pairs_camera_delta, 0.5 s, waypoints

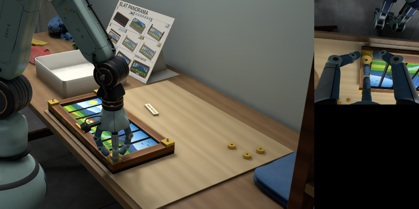R -122 140 1312, -1 90 43, -16 -43 89, 35, tips 0 -26 146, 22 13 146, -22 13 147. Base. Camera 1561, 2 -90 -43

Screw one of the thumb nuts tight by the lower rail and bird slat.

position x=+0 y=+0 z=+0 rotation rx=+0.4 ry=-38.9 rz=-18.7 grip=-27 thumb thumb_x=+0 thumb_y=+8 thumb_z=+0 index index_x=-7 index_y=-4 index_z=+0 middle middle_x=+8 middle_y=-4 middle_z=+0 | base forward=+0 left=+0 turn_left=+0.0
